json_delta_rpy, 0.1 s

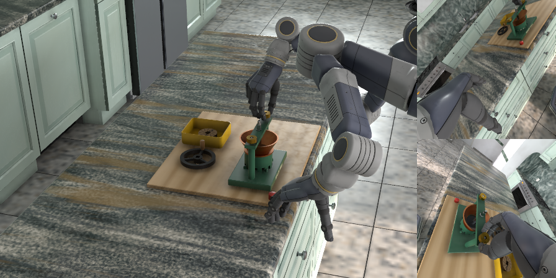R 484 -298 1041, 0 0 -100, 57 82 0, 23, tips 16 28 125, 24 67 125, 6 66 126, -10 40 66, -21 39 60. L 370 290 1084, 0 0 -100, -82 57 0, 96, tips 15 12 123, 21 -105 124, 4 -106 125, -13 -107 122, -28 -104 102. Base. Camera 384 1392 1865, 14 -87 -47, -99 -14 -3

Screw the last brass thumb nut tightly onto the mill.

{"right": {"position": {"x": -0.6, "y": 0.5, "z": 0.1}, "rotation": {"roll": 0.0, "pitch": 0.0, "yaw": -11.6}, "grip": 0.06, "thumb": {"thumb_x": 0.5, "thumb_y": 3.0, "thumb_z": -0.8}, "index": {"index_x": -0.4, "index_y": -1.2, "index_z": -0.7}, "middle": {"middle_x": 0.1, "middle_y": -1.7, "middle_z": -0.3}, "ring": {"ring_x": 0.0, "ring_y": 0.0, "ring_z": -1.0}, "little": {"little_x": 0.0, "little_y": 0.0, "little_z": -1.0}}, "left": {"position": {"x": -0.3, "y": 0.0, "z": 0.1}}}
